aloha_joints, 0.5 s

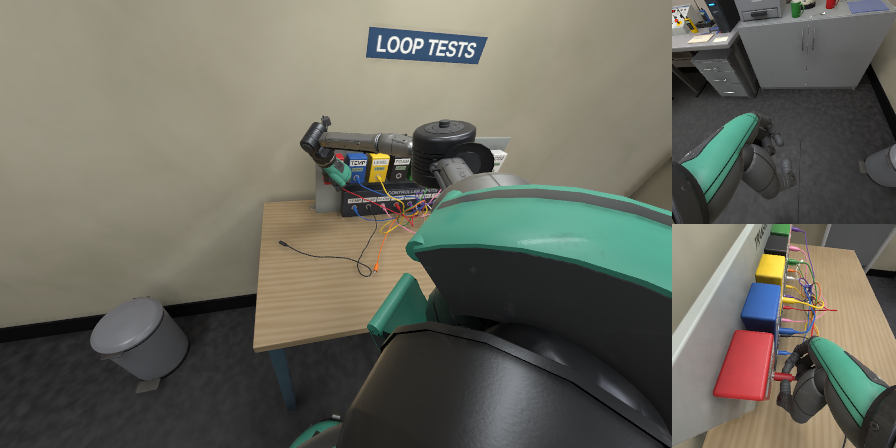R joints 99 67 -107 68 -116 87 -19, 505 -624 169, 45 -24 -86, -78 -57 -25, 0, tips 14 35 106, 19 56 108, 7 45 62, -10 43 55, -22 42 51. L joints 55 99 -64 129 51 -69 129, 422 416 176, 37 -26 -89, -25 -95 17, 10, tips 18 -29 106, 18 -65 108, 6 -44 74, -10 -41 66, -22 -39 60. Torso joints 294. Base. Head -52 37. Camera 86 -68 560, 45 -63 -64, -78 -62 6
[0.966, 1.727, -1.111, 2.255, 0.885, -1.197, 2.245, 0.10, 0.018, -0.029, 0.106, 0.018, -0.065, 0.108, 0.006, -0.044, 0.074, -0.010, -0.041, 0.066, -0.022, -0.039, 0.060, 1.723, 1.173, -1.868, 1.194, -2.021, 1.520, -0.337, 0.00, 0.014, 0.035, 0.106, 0.019, 0.056, 0.108, 0.007, 0.045, 0.062, -0.010, 0.043, 0.055, -0.022, 0.042, 0.051, 0.294, 0.000, 0.000, 0.000, -0.902, 0.644]

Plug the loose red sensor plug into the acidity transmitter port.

[0.965, 1.720, -1.110, 2.251, 0.884, -1.202, 2.245, 0.11, 0.018, -0.030, 0.107, 0.018, -0.065, 0.108, 0.006, -0.043, 0.074, -0.010, -0.041, 0.065, -0.021, -0.039, 0.060, 1.718, 1.131, -1.860, 1.113, -2.012, 1.512, -0.367, 0.00, 0.020, 0.052, 0.096, 0.023, 0.039, 0.097, 0.007, 0.045, 0.062, -0.010, 0.044, 0.055, -0.022, 0.042, 0.051, 0.295, 0.000, 0.000, 0.000, -0.900, 0.644]
